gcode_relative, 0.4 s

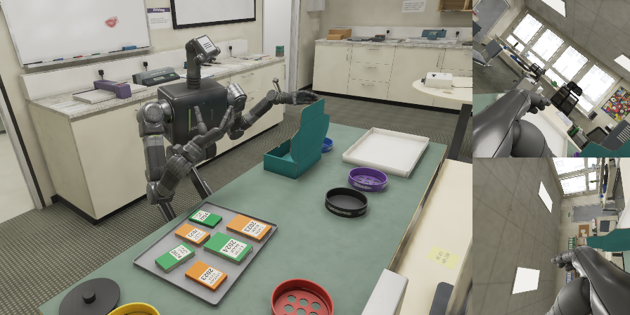R 436 -138 331, -47 45 76, 67 74 -2, 96, tips 15 -12 123, 21 106 124, 4 106 125, -13 107 122, -28 104 102. L 270 512 204, 91 -41 -6, -41 -88 -23, 96, tips 15 12 123, 21 -106 124, 4 -106 125, -13 -107 122, -28 -104 102. Base. Camera 1331 -699 654, -73 53 -43, 60 80 -3

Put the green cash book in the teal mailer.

T1 G91 G1 X11.5 Y-38.8 Z31.6 A18.3 B16.1 C18.2 S96.0
